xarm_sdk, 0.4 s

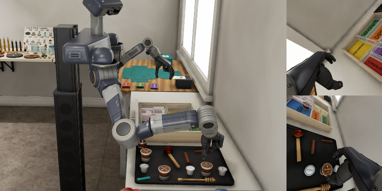R 515 -366 880, -1 0 -100, 50 87 0, 61, tips 15 9 124, 24 85 125, 6 85 125, -10 40 66, -21 39 60. L 397 420 983, 0 0 -100, -97 26 0, 70, tips 15 -4 124, 24 -89 126, 6 -89 125, -10 -40 66, -21 -39 60. Base. Camera 211 -1525 1531, 3 94 -33, 100 -2 2
right.set_servo_cartesian([515.2, -366.3, 879.5, 180.0, -0.6, 150.0])
right.set_gripper_position(542)
right.move_thumb(14.9, 8.6, 124.0)
right.move_index(24.1, 84.6, 125.2)
right.move_middle(6.2, 85.0, 125.4)
right.move_ring(-10.1, 40.4, 65.9)
right.move_little(-21.0, 38.8, 59.6)
left.set_servo_cartesian([397.4, 419.9, 982.6, -179.9, 0.0, -105.0])
left.set_gripper_position(624)
left.move_thumb(15.0, -3.9, 124.5)
left.move_index(24.0, -89.3, 125.7)
left.move_middle(6.3, -89.4, 125.3)
left.move_ring(-9.6, -40.3, 66.0)
left.move_little(-21.4, -39.4, 59.5)
base.move(0.0, 0.0, 0.0)

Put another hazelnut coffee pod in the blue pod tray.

right.set_servo_cartesian([516.4, -369.8, 876.1, 180.1, 0.1, 149.9])
right.set_gripper_position(545)
right.move_thumb(14.9, 8.3, 124.0)
right.move_index(24.1, 84.8, 125.2)
right.move_middle(6.1, 85.2, 125.5)
right.move_ring(-10.1, 40.4, 65.8)
right.move_little(-20.6, 38.7, 59.7)
left.set_servo_cartesian([397.3, 420.1, 982.6, -179.9, 0.0, -105.0])
left.set_gripper_position(625)
left.move_thumb(15.1, -3.8, 124.4)
left.move_index(24.0, -89.5, 125.7)
left.move_middle(6.2, -89.9, 125.2)
left.move_ring(-9.7, -40.4, 66.2)
left.move_little(-21.2, -39.4, 59.5)
base.move(-0.2, 0.1, 0.0)
